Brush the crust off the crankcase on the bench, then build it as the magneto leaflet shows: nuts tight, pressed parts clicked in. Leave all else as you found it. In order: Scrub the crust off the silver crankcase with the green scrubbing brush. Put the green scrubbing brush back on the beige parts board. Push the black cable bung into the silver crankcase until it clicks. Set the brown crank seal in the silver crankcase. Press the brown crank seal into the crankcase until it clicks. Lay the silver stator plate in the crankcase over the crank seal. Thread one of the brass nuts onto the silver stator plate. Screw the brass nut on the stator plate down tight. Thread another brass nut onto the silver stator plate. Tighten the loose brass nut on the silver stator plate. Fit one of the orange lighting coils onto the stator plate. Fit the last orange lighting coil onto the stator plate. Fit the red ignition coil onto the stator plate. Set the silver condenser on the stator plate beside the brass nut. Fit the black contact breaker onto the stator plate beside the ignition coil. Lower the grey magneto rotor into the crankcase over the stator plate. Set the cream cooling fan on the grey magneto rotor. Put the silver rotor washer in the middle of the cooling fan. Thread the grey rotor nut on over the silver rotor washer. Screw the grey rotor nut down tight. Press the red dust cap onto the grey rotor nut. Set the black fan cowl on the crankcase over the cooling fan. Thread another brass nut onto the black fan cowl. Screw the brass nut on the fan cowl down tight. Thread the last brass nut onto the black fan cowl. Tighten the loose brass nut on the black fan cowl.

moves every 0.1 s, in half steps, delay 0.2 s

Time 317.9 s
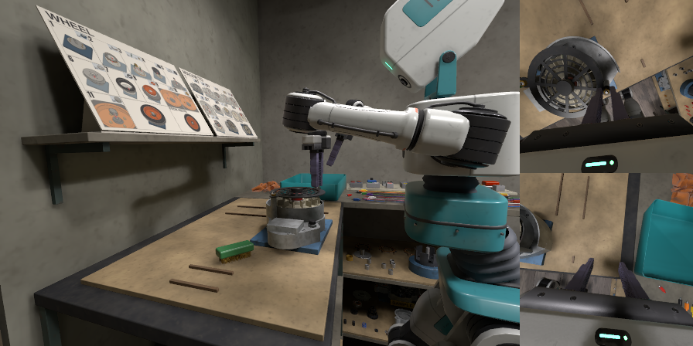C507 R575527526465593514538500592060e666492535 L545540461499600500536501593019e520483391

L500500500500382500500e504478495
L500500500500382500500
L500500500500382500500
L500500500500382500500
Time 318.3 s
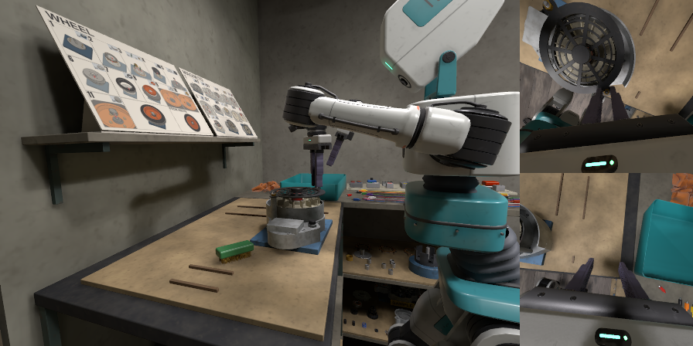C507 R575527526465593514538500592060e666492535 L545540461500600500449500586019e521479390

L500498500500384500500
L500500500500384500500
L499500502502382501500e508474495
L500500500500382500500
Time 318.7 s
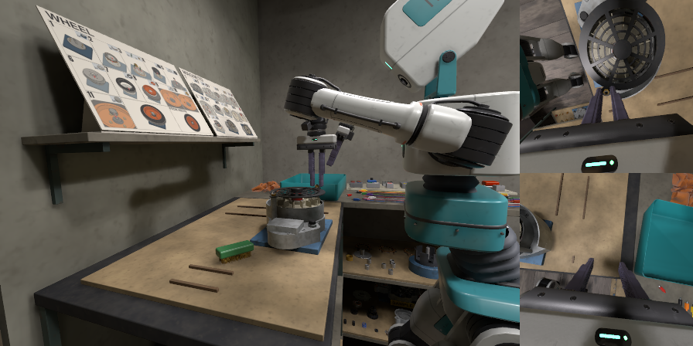C507 R575527526465593514538500592060e666492535 L545540461500600500401500514019e522475389

L500500500500382500500
L500500500500382500500
L500500500500382500500
L500500500500382500500
